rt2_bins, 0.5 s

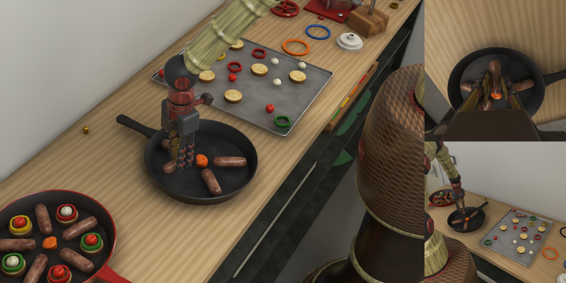R 684 88 77, -1 -1 -100, 67 -74 0, 27. Base. Camera 620 1237 1226, -1 -73 -68, -100 -5 7

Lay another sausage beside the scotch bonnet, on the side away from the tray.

0 129 129 125 128 128 128 210 128 128 128
